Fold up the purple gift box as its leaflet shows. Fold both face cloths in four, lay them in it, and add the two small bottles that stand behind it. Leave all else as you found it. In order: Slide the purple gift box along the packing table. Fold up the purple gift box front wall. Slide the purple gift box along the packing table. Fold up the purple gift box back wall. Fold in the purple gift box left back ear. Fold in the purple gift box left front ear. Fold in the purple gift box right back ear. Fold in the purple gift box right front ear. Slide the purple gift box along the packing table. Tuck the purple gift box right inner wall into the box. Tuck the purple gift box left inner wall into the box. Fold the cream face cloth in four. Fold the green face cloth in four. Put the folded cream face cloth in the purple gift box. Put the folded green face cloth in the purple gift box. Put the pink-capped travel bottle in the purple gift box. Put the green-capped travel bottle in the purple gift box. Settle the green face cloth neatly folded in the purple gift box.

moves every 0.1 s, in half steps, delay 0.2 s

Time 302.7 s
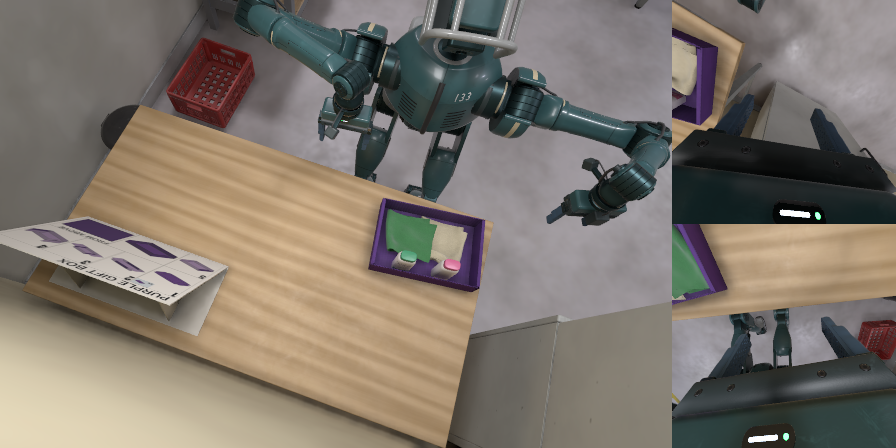C570 R513723389499600495402500521099e460675444 L654728340500600500600500495077e703706386

L432502504500504500500
L412504507500506500496
L402504507500506500500
L400504507500506500497e453440460
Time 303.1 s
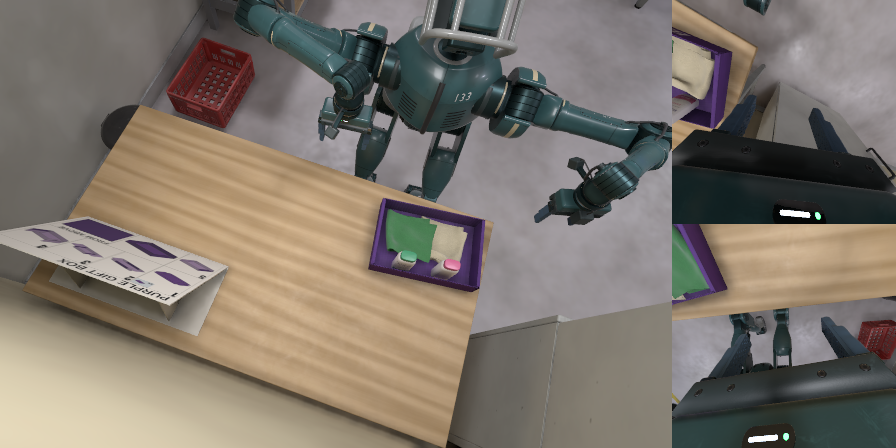C570 R513723389499600495402500522099e460675444 L644728340500600500600500493071e701702382

L401504505500506503500e446440462
L402504507500506503496e442446461
L402504507500506503500e436452459
L402504507499506502496e428456459
